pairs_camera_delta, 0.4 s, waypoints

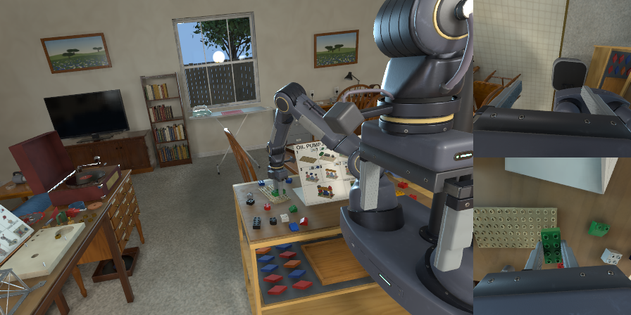R 207 164 1256, 11 94 33, 42 25 -87, 30. L 200 81 308, 11 94 33, -16 -31 94, 110. Base. Camera 661, -11 -94 -33

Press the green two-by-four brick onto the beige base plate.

R: position x=+15 y=+12 z=+11 rotation rx=+0.9 ry=+5.1 rz=+1.8 grip=-30 | L: position x=+0 y=+0 z=+0 rotation rx=+0.0 ry=+0.0 rz=+0.1 | base forward=+0 left=+0 turn_left=+0.0
